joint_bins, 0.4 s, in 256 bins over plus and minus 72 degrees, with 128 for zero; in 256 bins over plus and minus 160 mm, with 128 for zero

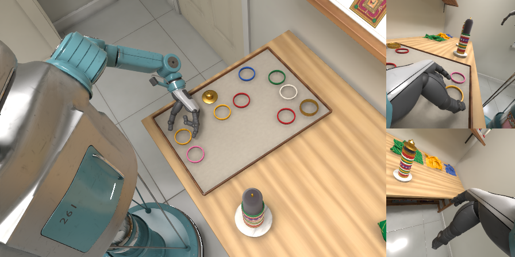R joints 42 48 -26 103 49 -81 20, 526 -316 306, 0 0 -100, 99 15 0, 96, tips 15 -12 123, 21 106 124, 4 106 125. L joints -42 27 25 78 119 -67 -57, 127 363 40, 0 -80 -60, -100 1 0, 47, tips 15 -4 125, 15 -89 125, 6 -44 74. Torso joints 437. Base. Camera 536 -84 1119, -31 38 -87, 91 38 -15

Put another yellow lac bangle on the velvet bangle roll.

128 128 128 128 128 128 128 255 128 128 128 128 128 128 128 128 128 136 127 125 115 127 125 121 126 128 128 128 128 128 128 128 128 128 128 128 128 128
